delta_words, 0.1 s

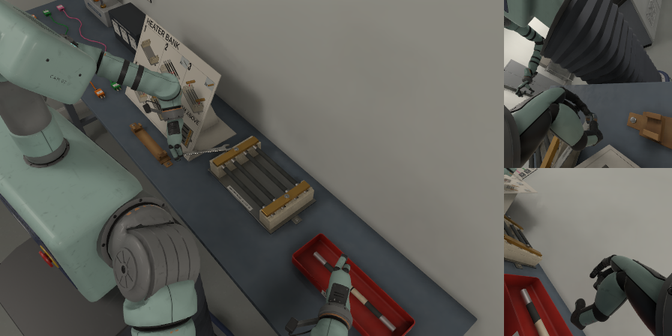R 182 867 413, 24 74 63, 27 -67 69, 28, tips 13 11 90, 13 67 92, 5 36 63. L -232 953 843, 11 99 -4, -15 6 99, 7, tips 17 -25 91, 15 -51 92, 6 -38 53. Base. Camera 1011, -1 77 64, 100 1 0

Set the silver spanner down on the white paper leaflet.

R right 0 close 1t500500501i500500500m500500500 L up 6 near 1 cw 1 close 7t501483491i503518489m500500500 B500500500
